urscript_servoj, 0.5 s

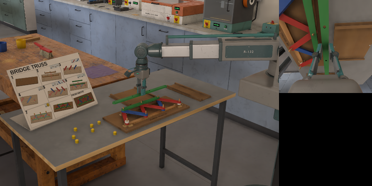R joints -40 86 120 121 0 -86 -50, 589 448 86, 1 0 -100, 100 -1 1, 19. Torso joints 671. Base. Camera -697 1589 790, 69 -61 -38, -66 -75 1
servoj([-0.6959, 1.5032, 0.120, 0.121, -0.0078, -1.4984, -0.8645])
rq_move(205)
set_torso([0.671])
set_base([0.000, 0.000, 0.0000])

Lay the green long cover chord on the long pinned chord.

servoj([-0.8598, 1.4965, 0.086, 0.086, -0.0039, -1.4950, -0.7028])
rq_move(255)
